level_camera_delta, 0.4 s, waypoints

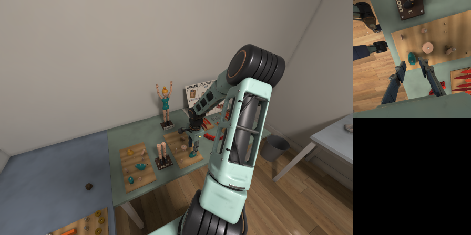R 100 672 504, 0 100 0, -43 0 90, 43. Base. Camera 765, 0 64 77, 100 0 0

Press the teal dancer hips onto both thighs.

R510508502500500499500 B500500500
